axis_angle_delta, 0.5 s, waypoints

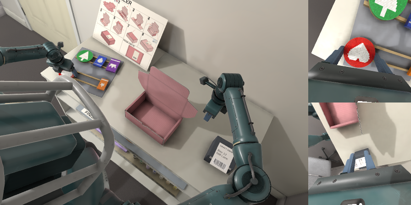R 560 -187 237, -1 0 -100, 100 1 -1, 28. L 412 543 24, 21 8 -98, 40 -92 1, 88. Base. Camera 65 -217 968, 46 26 -85, 62 -78 9

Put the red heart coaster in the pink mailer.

right position: 0.0 0.0 0.0
left position: -0.1 0.1 2.8; rotation: -0.93 0.18 -0.32 0.5; gripper: 8.2
base: 0.0 0.0 0.0
